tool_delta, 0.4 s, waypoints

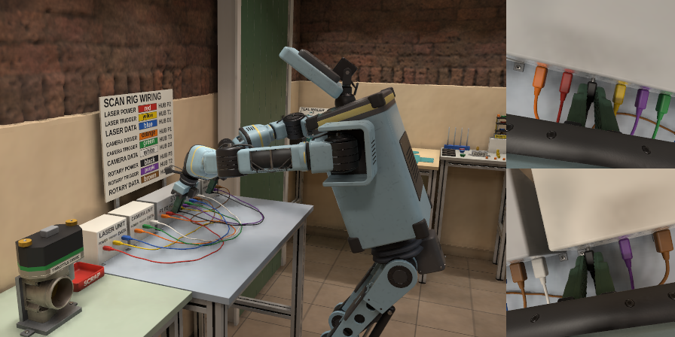R -181 574 2034, -38 91 15, 37 0 93, 12. L -286 574 1765, -38 91 15, 36 0 93, 12. Base. Camera 1454, 0 23 97, 100 -1 0

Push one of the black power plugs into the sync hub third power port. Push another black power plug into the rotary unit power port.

R514500507500502500488 L514500507499502501488
